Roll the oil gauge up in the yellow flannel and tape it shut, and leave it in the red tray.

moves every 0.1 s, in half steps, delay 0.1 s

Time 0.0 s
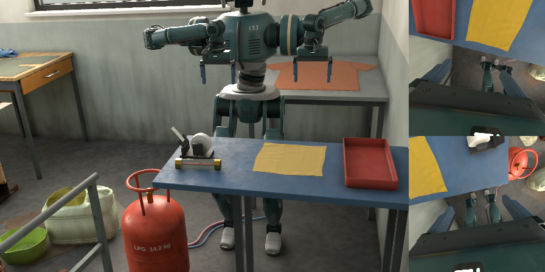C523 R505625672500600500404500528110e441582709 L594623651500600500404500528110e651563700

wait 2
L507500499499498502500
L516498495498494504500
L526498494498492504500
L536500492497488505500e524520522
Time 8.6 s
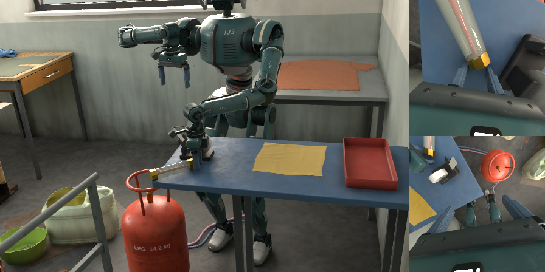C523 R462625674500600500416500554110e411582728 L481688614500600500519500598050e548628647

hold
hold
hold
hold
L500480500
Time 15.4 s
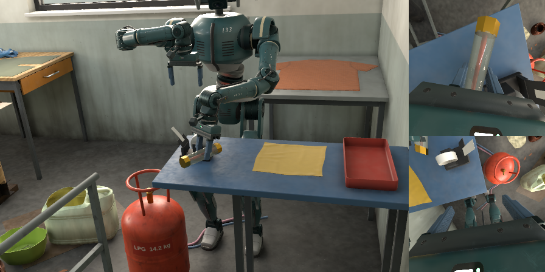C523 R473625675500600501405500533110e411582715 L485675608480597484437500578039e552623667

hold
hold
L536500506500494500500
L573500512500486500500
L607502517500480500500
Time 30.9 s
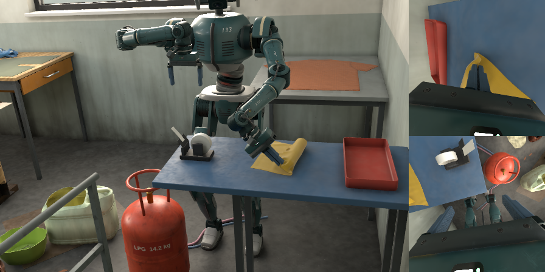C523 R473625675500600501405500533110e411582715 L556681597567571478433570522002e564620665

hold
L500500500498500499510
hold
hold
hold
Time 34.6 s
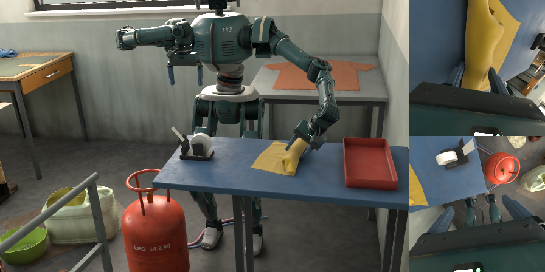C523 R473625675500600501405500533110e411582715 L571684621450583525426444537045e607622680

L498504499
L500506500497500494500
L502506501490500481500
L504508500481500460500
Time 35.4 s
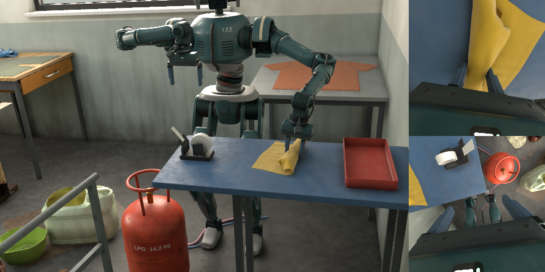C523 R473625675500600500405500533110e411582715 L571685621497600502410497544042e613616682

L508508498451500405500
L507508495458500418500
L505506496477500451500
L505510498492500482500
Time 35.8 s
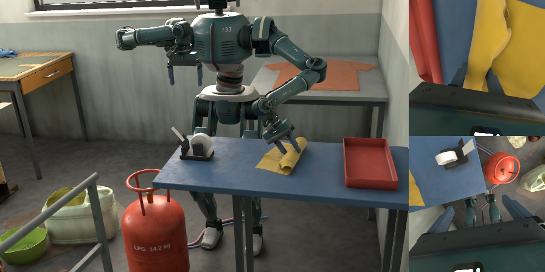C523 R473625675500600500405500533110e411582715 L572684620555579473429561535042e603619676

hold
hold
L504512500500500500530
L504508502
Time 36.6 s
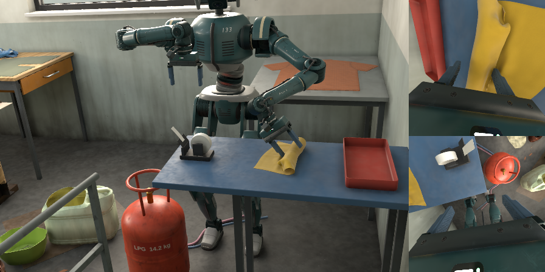C523 R473625675500600501406500533110e411582715 L569680622553581474428559536072e602618675

L510466499539500576500e570458534
L521482491546498591500
L518494487545498593500
L513504489540500585500
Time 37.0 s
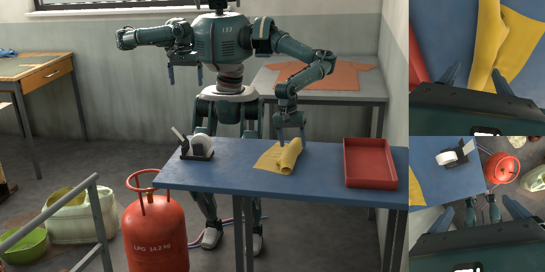C523 R473625675500600500405500533110e411582715 L572675621497600503410496544072e614613682

L509510491534500575500
L502520496529500564500
L491530504520500543500
L485532508511500522500
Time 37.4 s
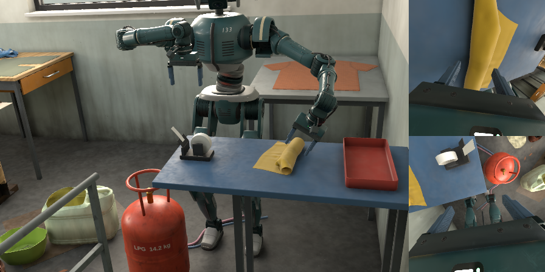C523 R473625675500600500405500533110e411582715 L573678620455587522422450538072e611617681

L490520506504500509500
hold
hold
hold
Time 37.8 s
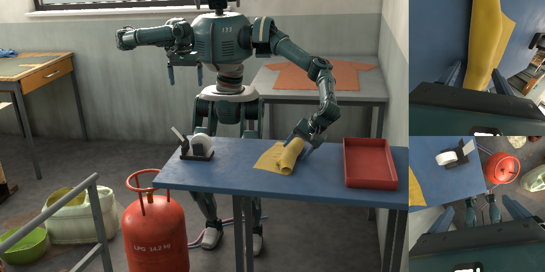C523 R473625675500600501405500533110e411582715 L571682621449583525426444537072e608620680

L500508500501500498462
L500516500
L500516500500500500500
L500510500
hold
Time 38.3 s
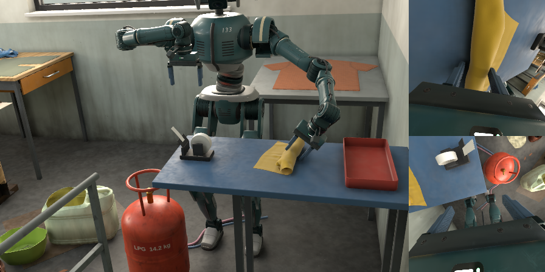C523 R473625675500600501405500533110e411582715 L571684621450583525426444536050e607621680

L501508498497500496500
L503510499492500485500
L504512500486500467500
L504514500473500445500
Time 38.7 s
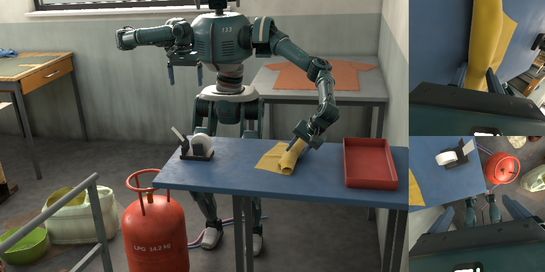C523 R473625675500600500405500533110e411582715 L571684621455586522423449538043e609620681

L507516499464500424500
L511520501457500411500e505478496
L512520499453500402500e476492478
L510516499452500404500
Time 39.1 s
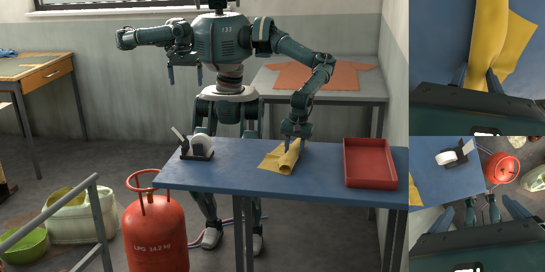C523 R473625675500600500405500533110e411582715 L571684621499600501410499544042e612616681

L508514498454500409500
L506514497466500436500
hold
hold
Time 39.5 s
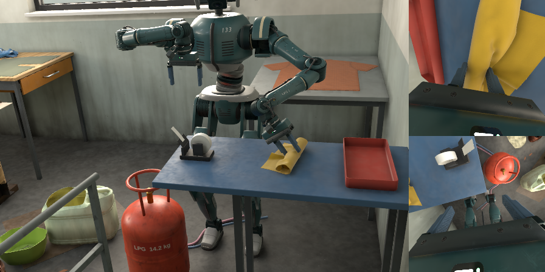C523 R473625675500600500405500533110e411582715 L572683620556578472430562535042e601619675

L506516501500500500500
L506514501500500500530
L504512502
L500506504
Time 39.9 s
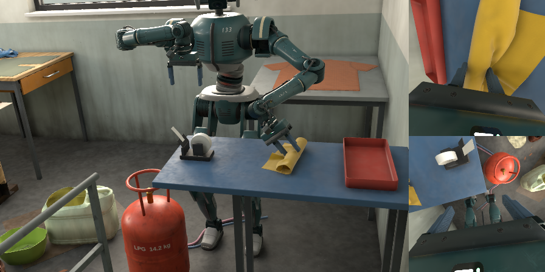C523 R473625675500600500405500533110e411582715 L572683620558576471432565533050e601619675

L487494511506500506500
L476476514509500514500
L486466509520500538500
L503464499536500567500
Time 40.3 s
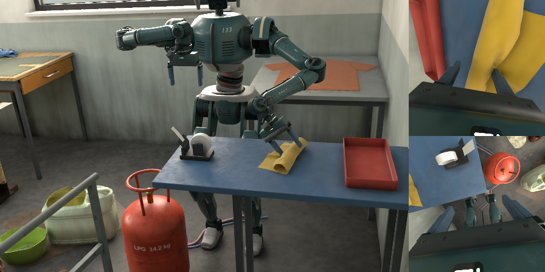C523 R473625675500600501405500533110e411582715 L570680622554580473429560535072e602618675

L517478493545500588500
L519492490547500594500
L516502488543500589500
L510510490537498579500e496512500
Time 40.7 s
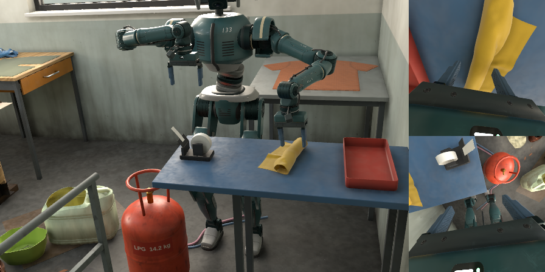C523 R473625675500600500405500533110e411582715 L572675621493600505411492544072e614614682

L506516494532498567500
L495526502522500548500
L485534508513500530500
L485524506
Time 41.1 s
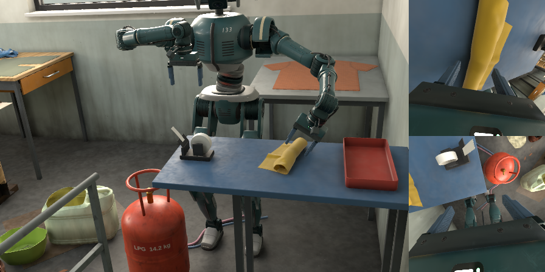C523 R473625675500600500405500533110e411582715 L572680620452585524424447538072e609619680

L494510503
hold
L502500501500500500500
hold
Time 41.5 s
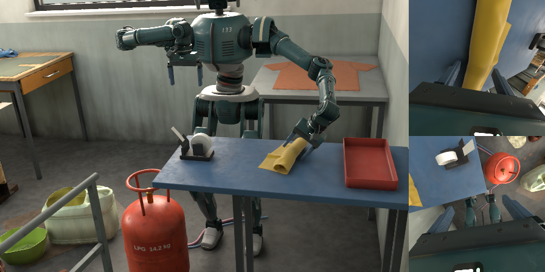C523 R473625675500600501405500533110e411582715 L571682621450583525426444537072e608620680

hold
L500508500500500500462
L500516500
L501516498
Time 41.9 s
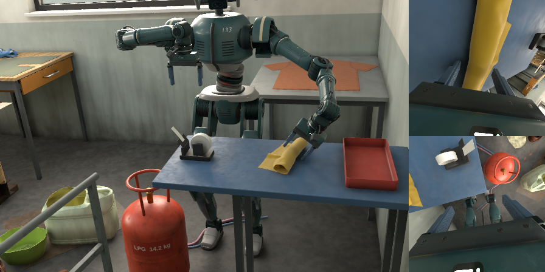C523 R473625675500600501405500533110e411582715 L571683621450583525426444537067e608620680

L500510500
hold
L502506501499500497500
L503510499493500483500
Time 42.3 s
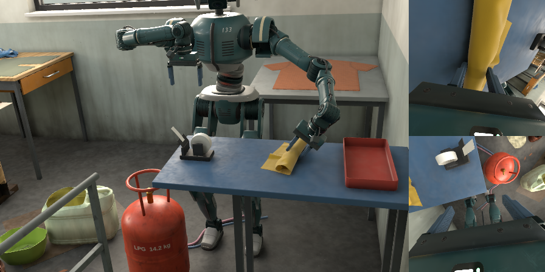C523 R473625675500600500405500533110e411582715 L571684621449582525426443537043e607621680

L504512500486500467500
L506514501473500445500
L508516502464500424500
L511518501458500409500
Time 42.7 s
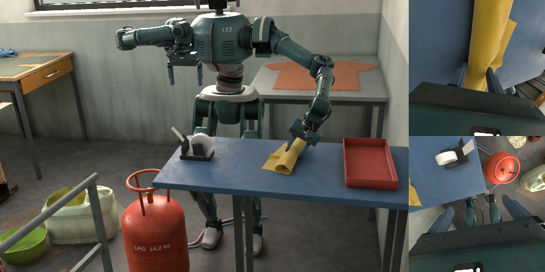C523 R473625675500600500405500533110e411582715 L571684621475596512414472543043e613616682

L512518499453500402500
L510516499452500404500
L508514498456498410500e431520460
L508512498468498437500e443520471
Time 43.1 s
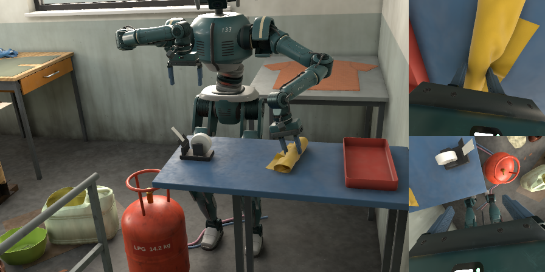C523 R473625675500600500405500533110e411582715 L572684620541589480420545540042e604617676

L506512497486500472490
hold
hold
hold
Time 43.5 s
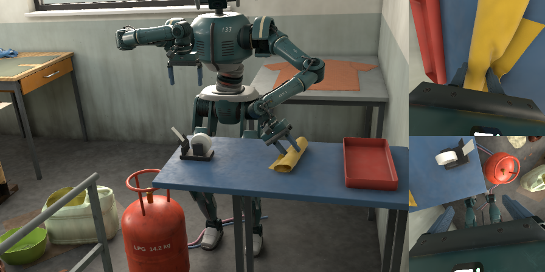C523 R473625675500600500405500533110e411582715 L572683620558577472431564534042e600619674

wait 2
L501508503500500500530
L497498505502500501500
L486478509505500507500
L480464512512500520500
